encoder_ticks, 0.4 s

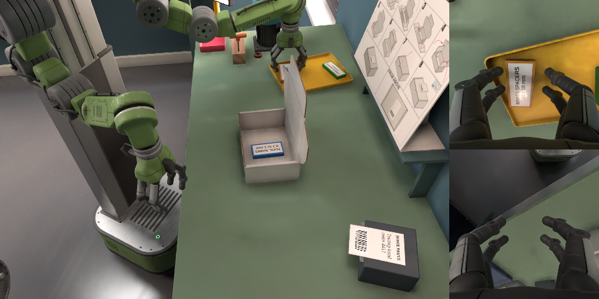R joints 13 -28 87 55 57 -143 -46, 468 -280 941, 7 0 -100, -1 100 0, 60, tips 18 -38 147, 18 38 146, -18 38 147, -18 -38 147. L joints 35 9 42 54 50 -134 -138, 475 476 851, 0 -1 -100, 88 47 -1, 68, tips 19 42 146, 18 -43 146, -18 -42 146, -18 42 146. Torso joints 716. Base. Camera 897 -643 1633, -39 58 -72, 87 49 -8
2191,1734,3037,2678,2702,416,1523,60,18,-38,147,18,38,146,-18,38,147,-18,-38,147,2451,2148,2530,2664,2615,527,480,68,19,42,146,18,-43,146,-18,-42,146,-18,42,146,716,0,0,2048

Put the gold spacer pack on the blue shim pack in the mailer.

2191,1734,3037,2677,2702,415,1523,60,18,-37,146,18,38,146,-18,38,147,-18,-37,147,2450,2170,2492,2657,2585,571,452,68,19,42,146,18,-43,146,-18,-42,146,-18,43,146,716,0,0,2048
